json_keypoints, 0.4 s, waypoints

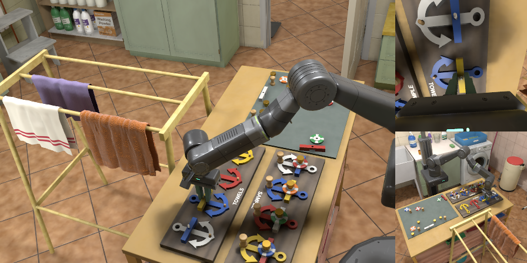R 686 309 51, 0 0 -100, 100 1 0, 15. Base. Camera 199 1127 1109, 39 -67 -64, -90 -41 -12
{"arm": {"points": [685.3, 308.9, 170.6, 668.0, 308.4, 50.6, 703.1, 308.8, 50.6]}, "base": [0.0, 0.0, 0.000]}

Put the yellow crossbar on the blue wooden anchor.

{"arm": {"points": [685.8, 309.3, 161.5, 671.5, 308.8, 41.5, 700.6, 309.1, 41.5]}, "base": [-0.1, 0.1, 0.000]}
